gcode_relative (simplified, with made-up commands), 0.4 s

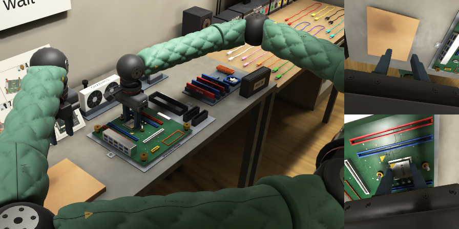R 790 24 31, 0 0 -100, 100 -6 0, 37. L 758 336 175, 0 0 -100, -6 -100 1, 42. Camera 50 830 823, 48 -67 -57, -80 -60 3

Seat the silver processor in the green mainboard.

T1 G91 G1 X-0.7 Y0.4 Z-0.4 A0.0 B0.0 C0.0 S47.5
